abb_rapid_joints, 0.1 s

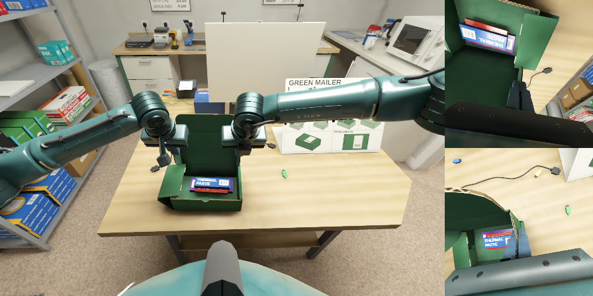R joints 98 22 -109 97 -107 67 79, 524 -53 161, 38 2 -93, 3 -100 -1, 2. L joints 67 37 -69 104 54 -88 58, 529 145 163, 39 -2 -92, 4 100 0, 2. Torso joints 478. Base. Head 0 43. Camera 113 0 561, 73 0 -68, 0 -100 0
T_ROB_R: MoveAbsJ [98.0,21.8,-108.8,97.1,-106.9,67.3,78.9], vmax, fine, tool0;
T_ROB_R: g_MoveTo 2.2;
T_ROB_L: MoveAbsJ [66.8,36.9,-69.1,103.6,53.9,-88.3,58.2], vmax, fine, tool0;
T_ROB_L: g_MoveTo 2.2;
Set_torso [477.5];
Set_base [0.0,0.0,0.0];
Set_head [0.0,42.9];

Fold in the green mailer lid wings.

T_ROB_R: MoveAbsJ [98.0,21.8,-108.8,96.9,-106.8,67.6,79.1], vmax, fine, tool0;
T_ROB_R: g_MoveTo 0.0;
T_ROB_L: MoveAbsJ [66.6,36.9,-69.0,103.2,54.5,-88.5,58.0], vmax, fine, tool0;
T_ROB_L: g_MoveTo 0.0;
